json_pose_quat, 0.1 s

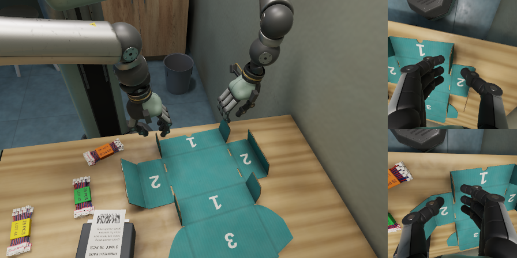R 455 -30 915, 7 16 -98, 36 92 18, 31, tips 0 -25 145, 23 24 146, 0 24 146, -23 24 146. L 546 216 915, -6 -16 -99, 35 92 -17, 31, tips 0 25 145, 23 -23 147, 0 -24 147, -23 -24 147. Base. Camera 868 -277 1515, -44 45 -77, 63 77 9
{"right": {"position": [0.455, -0.030, 0.915], "rotation": [0.019, 0.183, 0.979, 0.087], "gripper": 0.031, "thumb": [0.000, -0.025, 0.145], "index": [0.023, 0.024, 0.146], "middle": [0.000, 0.024, 0.146], "ring": [-0.023, 0.024, 0.146]}, "left": {"position": [0.546, 0.216, 0.915], "rotation": [0.017, -0.179, -0.980, 0.083], "gripper": 0.031, "thumb": [0.000, 0.025, 0.145], "index": [0.023, -0.023, 0.147], "middle": [0.000, -0.024, 0.147], "ring": [-0.023, -0.024, 0.147]}, "base": [0.000, 0.000, 0.000]}

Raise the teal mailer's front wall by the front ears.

{"right": {"position": [0.455, -0.026, 0.892], "rotation": [0.018, 0.183, 0.979, 0.087]}, "left": {"position": [0.545, 0.212, 0.893], "rotation": [0.018, -0.179, -0.980, 0.082], "thumb": [0.000, 0.026, 0.145], "index": [0.023, -0.024, 0.147]}}
